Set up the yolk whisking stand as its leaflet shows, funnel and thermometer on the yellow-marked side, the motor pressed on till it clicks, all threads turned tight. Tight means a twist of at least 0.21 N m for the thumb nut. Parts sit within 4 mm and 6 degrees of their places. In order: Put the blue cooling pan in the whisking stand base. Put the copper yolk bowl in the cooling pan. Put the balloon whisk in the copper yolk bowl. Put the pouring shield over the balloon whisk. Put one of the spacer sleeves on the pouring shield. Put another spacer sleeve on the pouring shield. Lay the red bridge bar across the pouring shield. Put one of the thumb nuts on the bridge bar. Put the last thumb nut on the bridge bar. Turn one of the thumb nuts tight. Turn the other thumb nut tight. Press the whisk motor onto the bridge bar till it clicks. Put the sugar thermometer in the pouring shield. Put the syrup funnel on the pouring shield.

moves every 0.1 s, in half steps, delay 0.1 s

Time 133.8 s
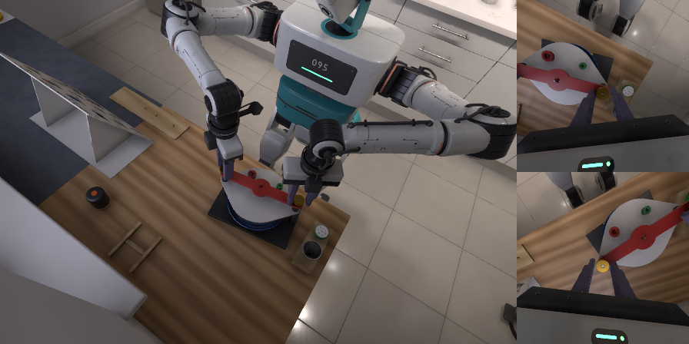C558 R491672360500600499559500419038e460608428 L541672338500600500598500521038e616595339

R500500500502382500500 L500500500500380500500
R498500500500380502500 L500500502500380500500
R500500500500406500500 L500500500500408500500e498478512
R500500500500456500500 L500500500500456500500
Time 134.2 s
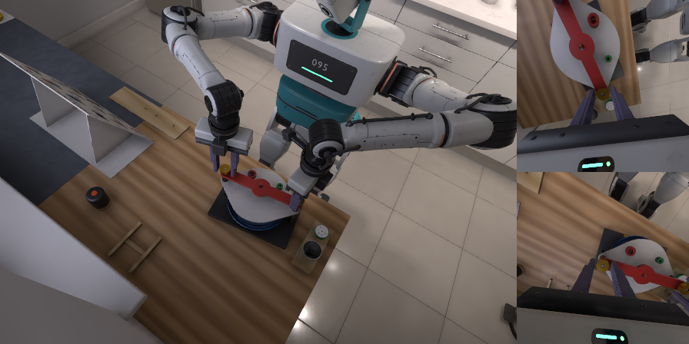C558 R491672360500600500599500488038e459611428 L541672338501600500551500586038e615591342

hold
hold
hold
R500500500500500500484 L500500500500500500484
hold
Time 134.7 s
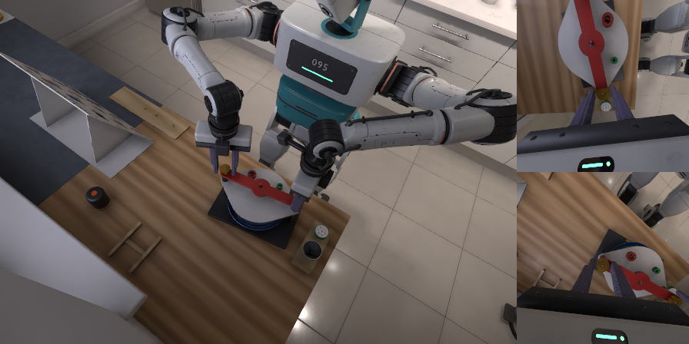C558 R491672360500600499600500493038e459611428 L541672338501600500547500588038e615590342

hold
hold
hold
hold
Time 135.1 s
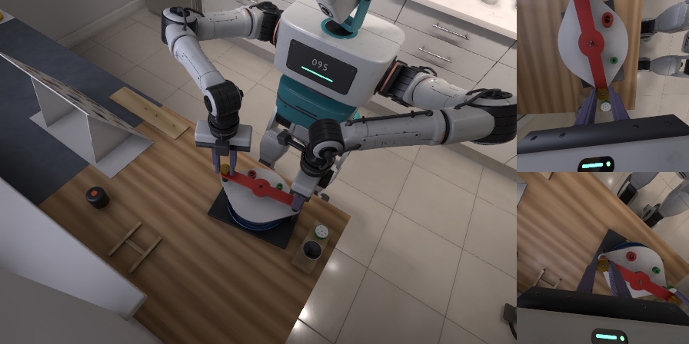C558 R491672360500600499600500493028e459612428 L541672338501600500547500588028e615590342

R500500500500526500500 L500500498500528500500
R500500500500574500490e504484502 L500500498500574500500
R500500500500608500500 L500500498500606500490
R500500500500618500500 L500500500500618502500e506522488
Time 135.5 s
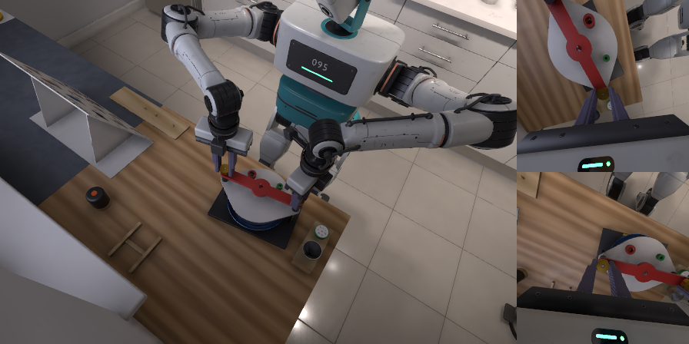C558 R491672360500600499585500448027e459609428 L541672338501600500582500557027e615594340

R502500500500618500500 L500500500500620502500
R502500500500618500500 L500500500500620500500
R502500500500620500500 L500500500500618500500e502520490
R502500500500620498500 L500500500500618500500
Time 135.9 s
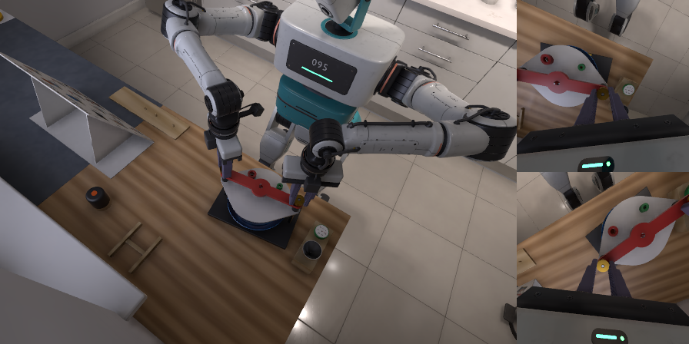C558 R491672360499600500513500401027e460606429 L541672338500600499596500472027e616598338

R502500498500618498500 L500500500500620500500
R502500498500618500500e508480504 L502500500500620500500e502518494
R502500498498620500500 L502500500500618500500
R502500498498620500500 L502500500500618500500
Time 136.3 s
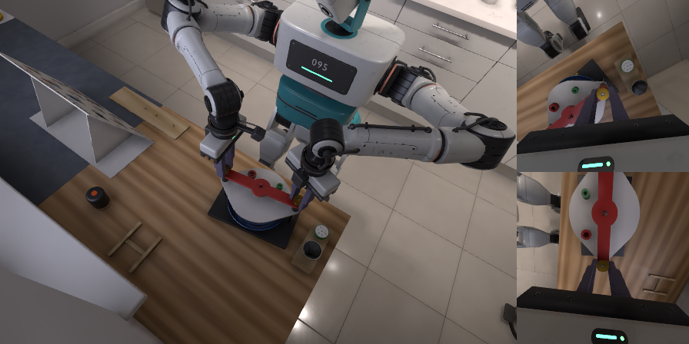C558 R491673360500600500439500421027e461604429 L541673338500600499548500412027e616602336

R502500498498620500500 L502500500500620498500e498514494
R502500498498620500500 L502500500500620498500
R500500496498618500500e512476502 L502500498500620498500
R500500496498618500500 L502500498500620500500e500514496
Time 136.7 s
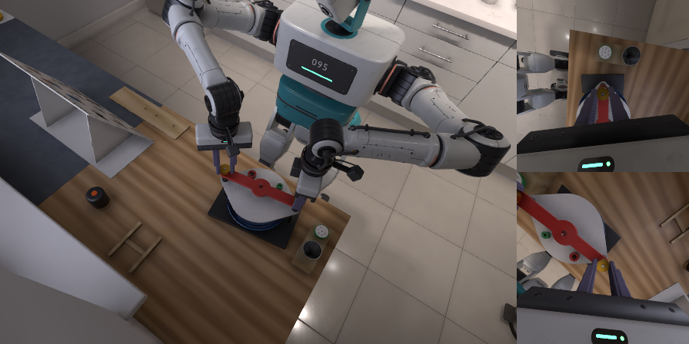C558 R491673360500600500400500498027e463600429 L541673338500600500461500408027e616606335

R500500496498620500500 L502500498500618500500
R500500496498620500500 L502500498500618498500
R500500498498620500500 L502500498500620498500e498508498
R500500498498620500500 L502500498500620500500
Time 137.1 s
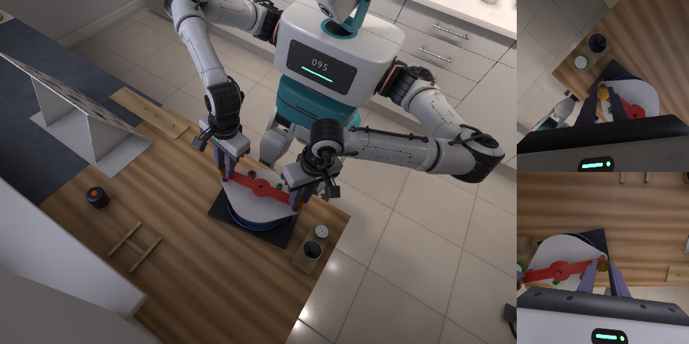C558 R491673360500600500436500577027e465595430 L541673338500600500404500473027e616609334

R500500498500618500500e520472501 L502500498500618500500
R498500498500618500500 L500500498500618500500
R498500498500620500500 L500500498500620500500e498508498
R498500498500620500500 L500500498500620500500
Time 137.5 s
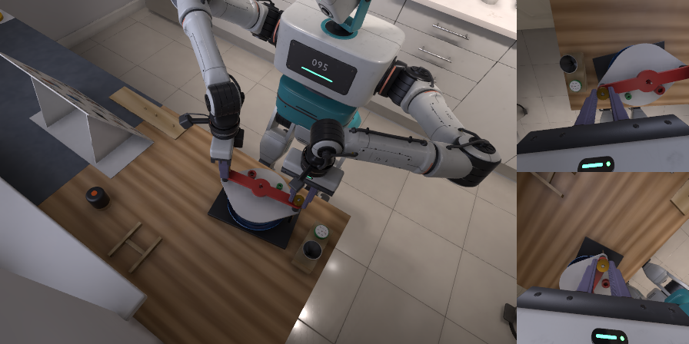C558 R491673360500600500520500598027e469590430 L541673338500600500419500558027e616612333

R498500498500592500500 L500500498500592500500
R500500500500544500500 L500500498500544500500
R500500500500512500500
hold
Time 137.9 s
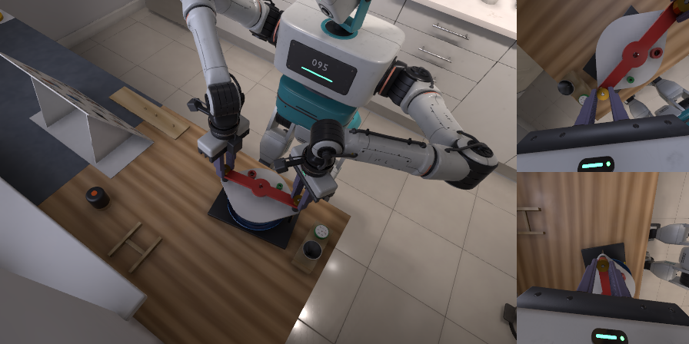C558 R491673360500600500567500574027e473586430 L541673338500600500460500592027e616614333

hold
R498500500500500500511 L500500498500500500511
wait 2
R500500500
hold
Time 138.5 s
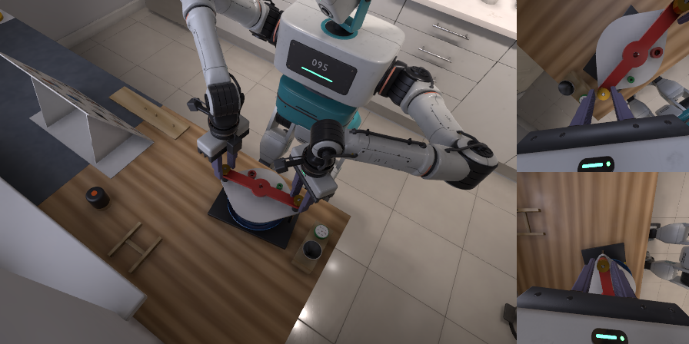C558 R491673360500600500568500574038e472586430 L541673337500600500460500592038e616614333

hold
R500500500500472500500 L500500502500472500500
R500500500500424500500 L500500500500426500500e500490502
R500500500500392500500 L500500500500392500500
R500500500500384502500 L500500500500382500500e500484504
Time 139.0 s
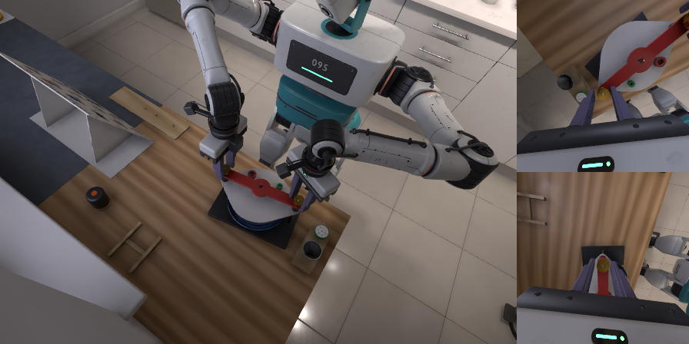C558 R491673360500600500536500593038e470589430 L541673337500600500430500571038e616613333

R500500500500382502500 L500500500500382500500
R500500500500380500500 L498498500500380500500
R500500500500380500500e484520499 L500500500500380500500e498484506
R500502500500382500500 L500500500500382500500
